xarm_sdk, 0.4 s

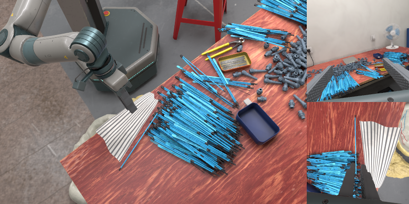R 318 -772 145, 27 -18 -95, -71 63 -32, 14. L 618 101 306, 39 -92 -7, -92 -40 0, 128. Camera 500 -1141 913, -13 45 -88, 99 10 -9
right.set_servo_cartesian([318.4, -771.8, 144.7, -161.3, 2.5, -130.6])
right.set_gripper_position(90)
left.set_servo_cartesian([617.5, 101.4, 306.4, 179.7, -85.9, -66.3])
left.set_gripper_position(850)

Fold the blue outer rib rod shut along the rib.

right.set_servo_cartesian([307.2, -798.4, 130.6, -168.0, -15.6, -103.7])
left.set_servo_cartesian([617.4, 101.2, 306.4, 179.9, -85.9, -66.6])
